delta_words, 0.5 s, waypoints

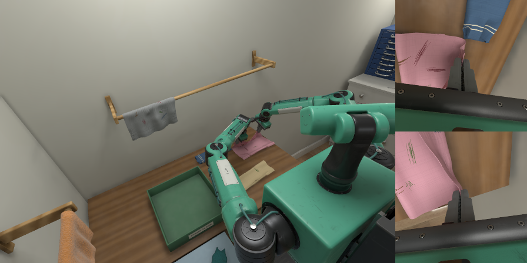R 319 872 1108, -15 95 26, -44 -30 85, 2. L 152 876 1012, -13 96 26, -44 -29 85, 2. Base. Camera 1730, -8 60 80, 99 13 0

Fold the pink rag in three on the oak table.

R right 14 up 5 near 27 tipaway 6 tipleft 3 open 1 L right 14 up 4 near 27 tipaway 7 tipleft 4 open 1 B500500500
